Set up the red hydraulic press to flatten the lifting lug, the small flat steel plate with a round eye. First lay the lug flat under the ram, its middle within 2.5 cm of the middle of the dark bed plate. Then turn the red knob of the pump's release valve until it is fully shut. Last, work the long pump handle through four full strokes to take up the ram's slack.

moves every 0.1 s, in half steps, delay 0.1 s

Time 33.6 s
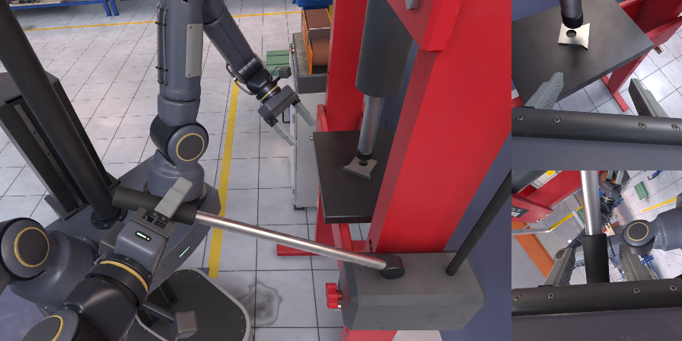C544 R464592335529513595455589501060e371601255 L522649436561564453439500420090e458545432

hold
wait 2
R492500488
R487498474e518508497
R482496452
R477494436
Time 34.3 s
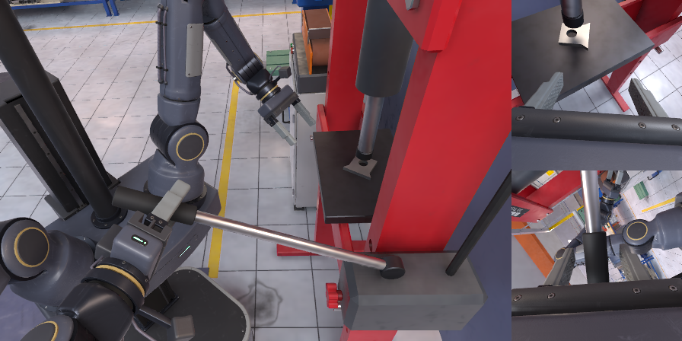C544 R463592332529514595455589501060e369602255 L522649437561564453439500420090e458544432

R474492430
R475492434
R482496452
R487498472
R492500488
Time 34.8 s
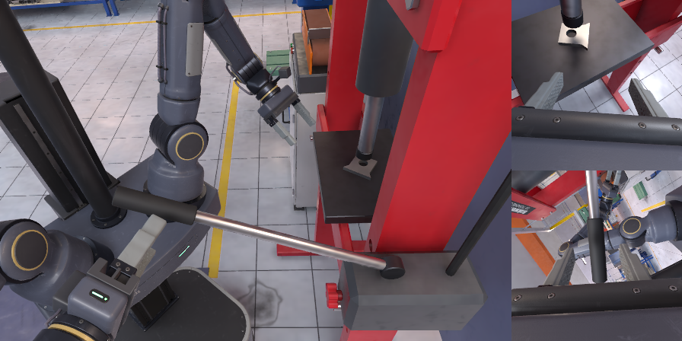C544 R458590316529513595455590501060e363604255 L522649436561564453439500420090e458544432

hold
R496502499
hold
hold
hold
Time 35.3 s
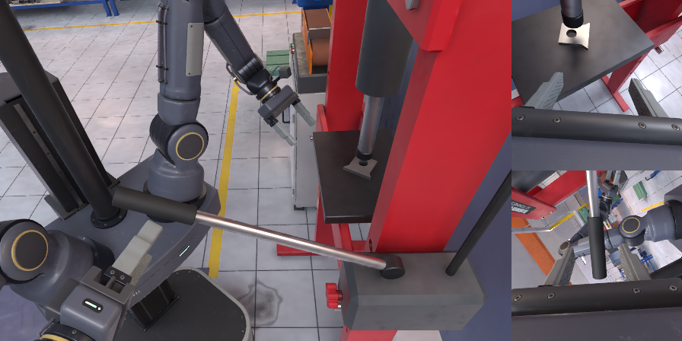C544 R458589314529513595455589501060e362604255 L522649437561564453439500420090e458544432

hold
hold
hold
hold
hold
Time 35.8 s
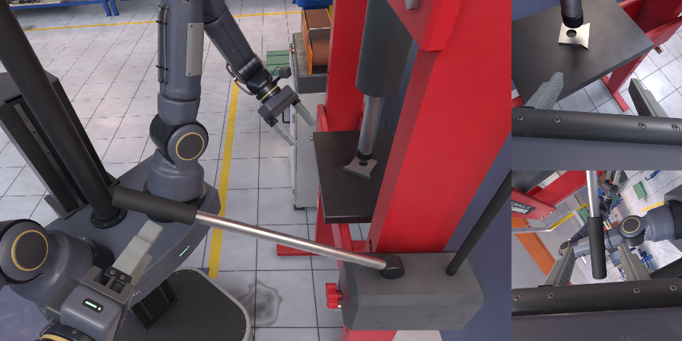C544 R458589314529513595455589501060e362604255 L522649436561564453439500420090e458544432

done
